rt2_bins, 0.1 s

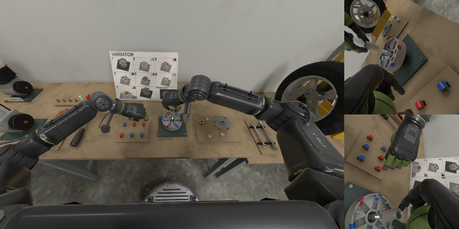R 466 -8 927, 27 -10 -96, 34 94 0, 8, tips 15 32 124, 15 64 125, 6 45 63, -10 42 56, -22 42 51. L 459 157 854, 31 0 -95, -1 100 -1, 16, tips 15 -25 124, 16 -69 125, 6 -43 75, -10 -40 66, -22 -39 60. Base. Head -1 51. Camera 99 0 1353, 62 -1 -78, -2 -100 0

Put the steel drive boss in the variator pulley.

0 128 128 127 128 128 128 255 128 128 128 128 128 128 128 128 128 128 128 128 128 128 128 128 128 128 128 128 128 212 128 128 128 128 128 128 128 128 128 128 128 128 128 128 128 128 128 128 128 128
